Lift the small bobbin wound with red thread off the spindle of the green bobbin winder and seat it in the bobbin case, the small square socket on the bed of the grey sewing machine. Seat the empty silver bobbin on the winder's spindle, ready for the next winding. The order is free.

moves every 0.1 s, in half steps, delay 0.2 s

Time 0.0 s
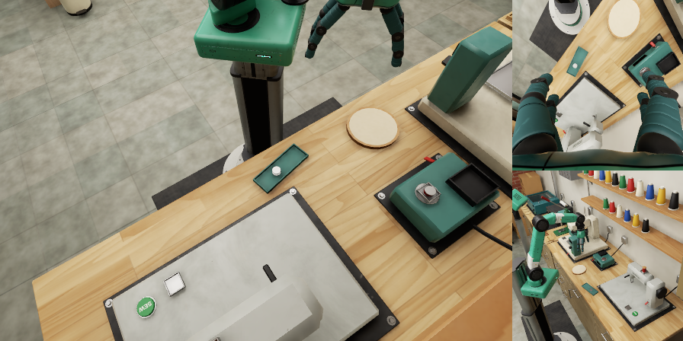C560 R537591361500600500597500476126t518426647i518574647m482574647r482426647e496515423

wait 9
R501502498t500501500i500499500m500499500r500501500
R510510493t500512500i500488500m500488500r500512500
R520520485497502501500
R533534476t500511499i500489499m500489499r500511499
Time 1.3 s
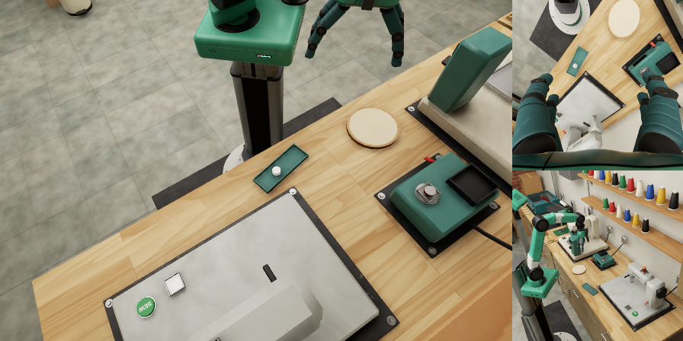C560 R537591361500600500597500476126t518426647i518574647m482573647r482426647e496515423

R541546468495504502500t500507499i500490499m500490499r500510499
R549556461493504501500t500506500i500489500m500489500r500511500
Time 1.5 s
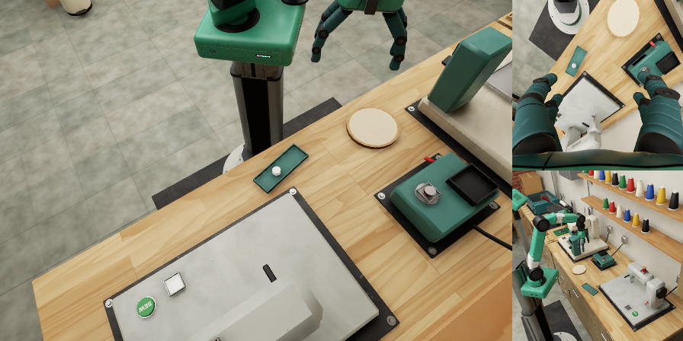C560 R539592360500600499597500476113t518436647i518564647m482564647r482436647e497516422

R555560457491506500500t500505500i500488500m500488500r500512500
R558562456490506502500t500506500i500488499m500488499r500512499
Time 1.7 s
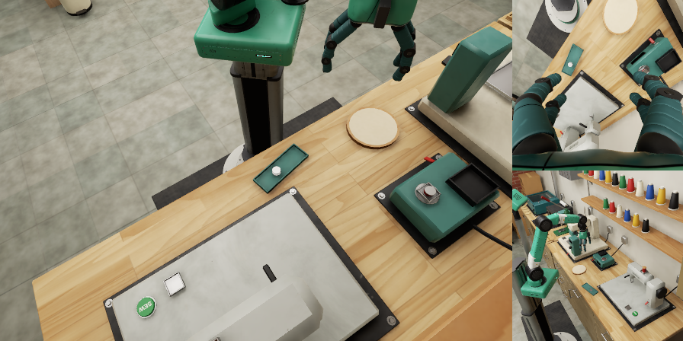C560 R543597356499600498597500475103t518440646i518559647m482559647r482441647e501518418

R558562456490506502500t500507500i500488495m500488495r500512495
R557560458490506502500t500508500i500488489m500488489r500512489
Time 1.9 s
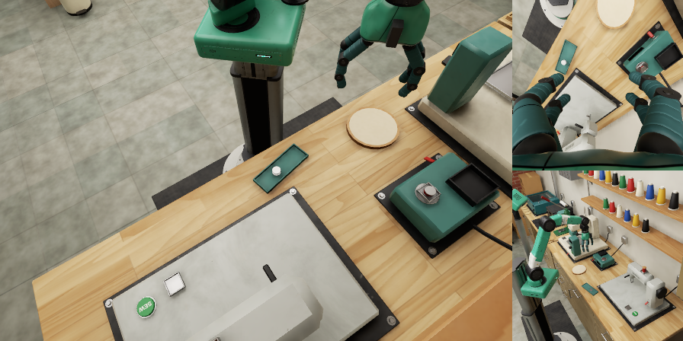C560 R548603352499600495596500473092t518444647i518552647m482552647r482448647e505521413

R557560458490506502500t500509499i500487485m500487485r500513485
R557560458490506502500t500509496i500489489m500489489r500511489
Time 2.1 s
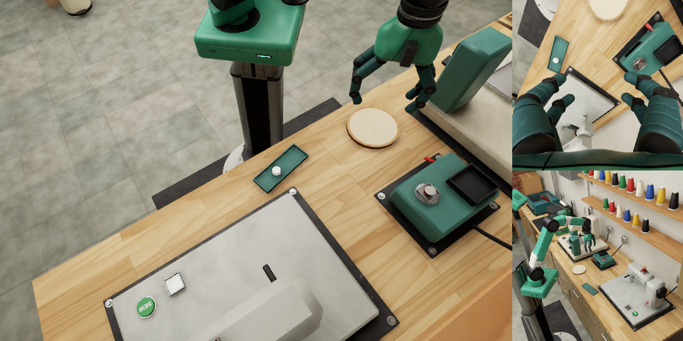C560 R554610347497600492596500471081t518448646i518544645m482544645r482456645e511526409

R557562458490506502500t500509492i500489494m500489494r500511494
R557562458490506502500t500510489i500491498m500491498r500509498
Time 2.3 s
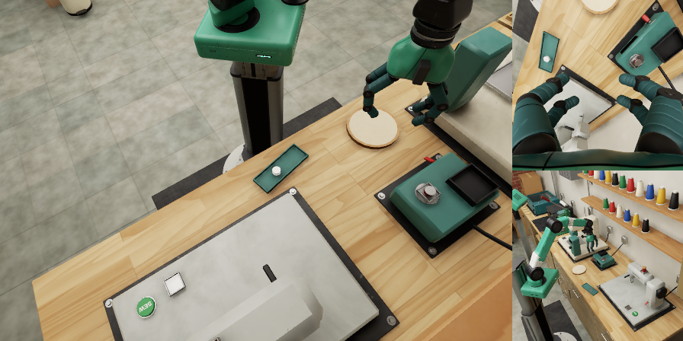C560 R560616343496599489595500469067t518453646i518535637m482535637r482465637e516531405

R555562457490506502500t500512488i500494499m500494499r500506499
R555562457490506502500t500510492
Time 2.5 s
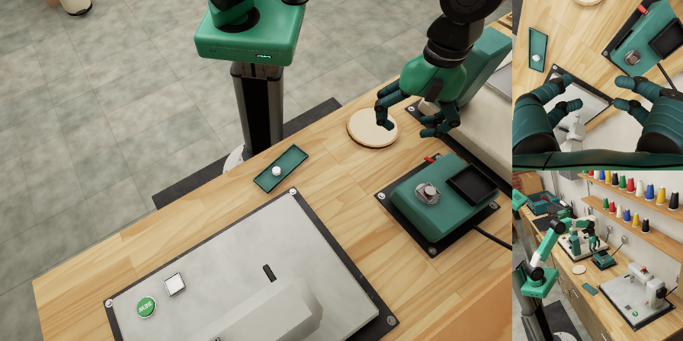C560 R566622338495599486594500467054t518459643i518529631m482529631r482471631e522537401

R557562458490506502500t500508496
R555564457490506502500t500506498
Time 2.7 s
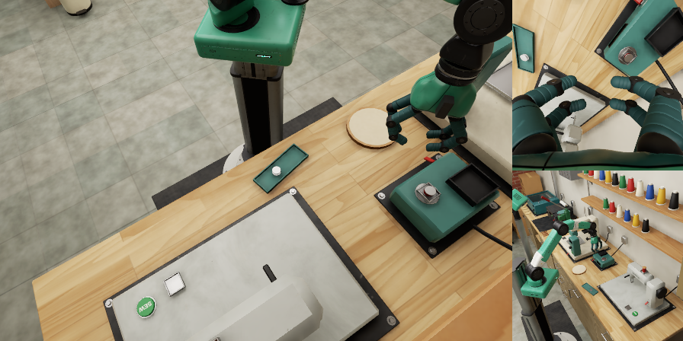C560 R571629334493598483594500465042t518466635i518524631m482524631r482476631e527544397

R553564461492506503500t500497502i500499500m500499500r500501500
R544564465492504503500t500503500
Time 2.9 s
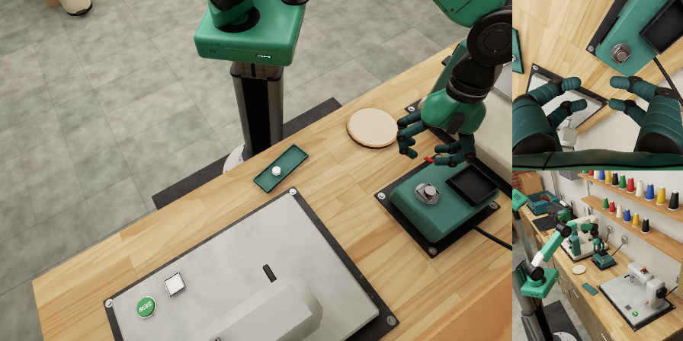C560 R577635329492598480593500462036t518472631i518524630m482524630r482476630e532552394

R537558471493504501500
R524546480
